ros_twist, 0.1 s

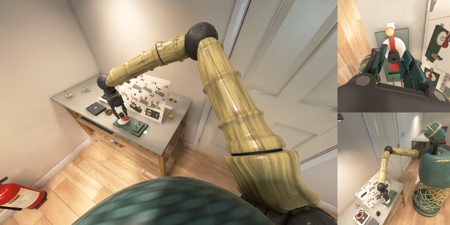R 705 191 99, 0 -2 -100, 46 -89 1, 41. Base. Camera 130 -17 635, 69 -14 -71, -20 -98 0

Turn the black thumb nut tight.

twist: {linear: {x: 0.000, y: 0.002, z: -0.004}, angular: {x: 0.00, y: 0.05, z: 1.98}}
gripper: {position: 0.042}
cmd_vel: {linear: {x: 0.000, y: 0.000}, angular: {z: 0.00}}
